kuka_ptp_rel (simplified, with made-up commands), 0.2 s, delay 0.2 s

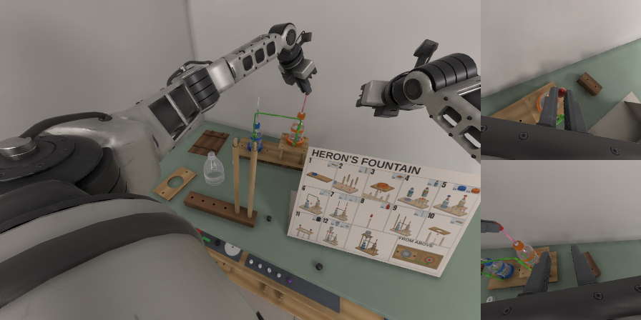R joints 82 -5 -66 54 44 -54 29, 669 127 361, 71 42 -56, 51 -86 0, 31. L joints 82 38 -59 50 77 -66 -8, 700 329 336, 60 -23 -76, -27 -96 7, 11. Torso joints 476. Base. Head 45 43. Camera 98 58 573, 51 51 -69, 71 -71 0

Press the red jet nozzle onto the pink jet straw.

R: PTP_REL {A1 0.55, A2 0.05, A3 -0.51, A4 -0.14, A5 0.66, A6 0.07, A7 0.16}
L: PTP_REL {A1 0.83, A2 0.12, A3 -1.27, A4 -0.22, A5 0.96, A6 0.15, A7 0.04}
L: GRIP(0.0)
SET_torso({t1 -4.7})
